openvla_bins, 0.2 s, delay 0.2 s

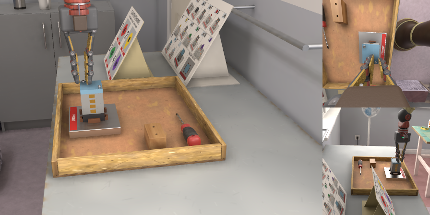R -206 -84 1094, -1 92 39, -96 11 -26, 15. Base. Camera 494, 0 -92 -40

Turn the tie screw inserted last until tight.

129 127 130 127 45 93 30 128 128 128
